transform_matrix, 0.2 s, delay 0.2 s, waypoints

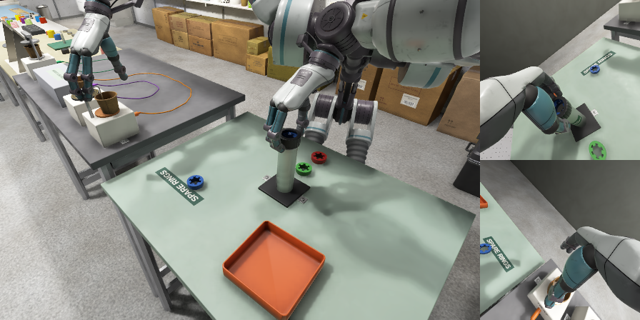R 517 -612 257, 0 0 -100, 100 0 0, 119, tips 21 -14 152, 30 130 154, 6 130 155. L 478 -107 176, 0 2 -100, -89 46 1, 63, tips 21 -16 153, 30 -100 155, 6 -100 155. Camera 1043 6 544, -73 -31 -61, -38 93 -3
right matrix: 0.000 1.000 0.001 0.517 1.000 0.000 0.001 -0.612 0.001 0.001 -1.000 0.257; gripper: 0.119; thumb: 0.021 -0.014 0.152; index: 0.030 0.130 0.154; middle: 0.006 0.130 0.155
left matrix: -0.464 -0.886 0.000 0.478 -0.886 0.464 0.018 -0.107 -0.016 0.008 -1.000 0.176; gripper: 0.063; thumb: 0.021 -0.016 0.153; index: 0.030 -0.100 0.155; middle: 0.006 -0.100 0.155

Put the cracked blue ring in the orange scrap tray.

right matrix: 0.000 1.000 0.000 0.517 1.000 0.000 0.000 -0.612 0.000 0.000 -1.000 0.257
left matrix: -0.915 -0.404 -0.010 0.477 -0.404 0.915 0.001 -0.105 0.009 0.004 -1.000 0.176
